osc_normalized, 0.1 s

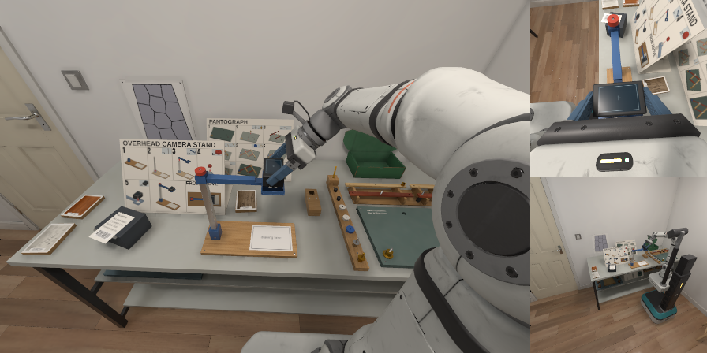R 441 149 319, 1 66 -75, 100 0 1, 85. Base. Head 2 38. Camera 10 153 632, 79 3 -62, 4 -100 0

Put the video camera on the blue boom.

[0.001, 0.001, -0.015, 0.000, 0.000, 0.000, -0.36, 0.000, 0.000, 0.000, 0.000, 0.000]
